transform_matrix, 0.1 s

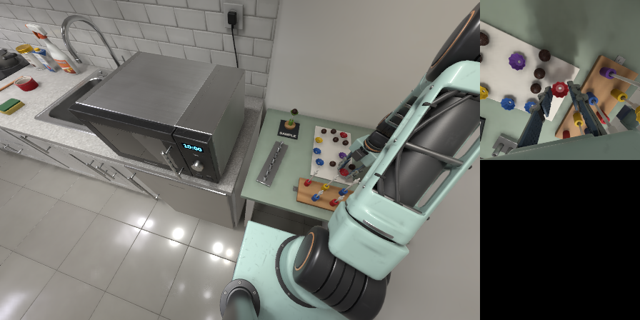R 463 -188 65, 0 0 -100, -77 -64 1, 38. Camera -13 155 722, 51 15 -85, 29 -96 0
matrix: 0.637 -0.771 -0.004 0.463 -0.771 -0.637 -0.004 -0.188 0.000 0.006 -1.000 0.065; gripper: 0.038

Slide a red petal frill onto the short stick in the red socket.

matrix: 0.630 -0.777 -0.006 0.461 -0.777 -0.630 -0.003 -0.187 -0.002 0.006 -1.000 0.110; gripper: 0.036
